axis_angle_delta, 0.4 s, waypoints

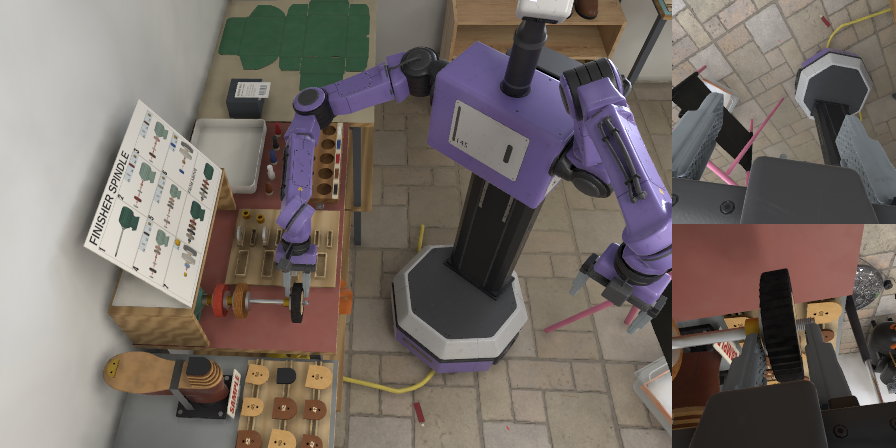R 638 -155 132, 34 25 -90, -64 76 -3, 35. L 423 413 492, 0 0 -100, 0 -100 0, 94. Camera 1018 396 1347, -40 -42 -82, -69 73 -4

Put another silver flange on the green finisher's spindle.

right position: -2.1 -3.1 2.4; rotation: -0.36 0.06 0.93 11.4
left position: 0.0 0.0 0.0
